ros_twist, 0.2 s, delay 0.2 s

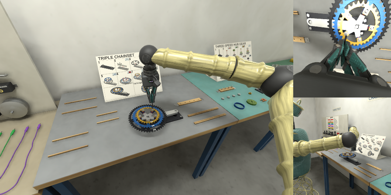R 697 12 974, 2 -6 -100, -19 98 -7, 4. Base. Camera 138 5 1385, 81 5 -59, 6 -100 0

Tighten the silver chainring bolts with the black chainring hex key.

twist: {linear: {x: -0.049, y: 0.067, z: 0.006}, angular: {x: 0.01, y: 0.00, z: 0.64}}
gripper: {position: 0.000}
cmd_vel: {linear: {x: 0.000, y: 0.000}, angular: {z: 0.00}}
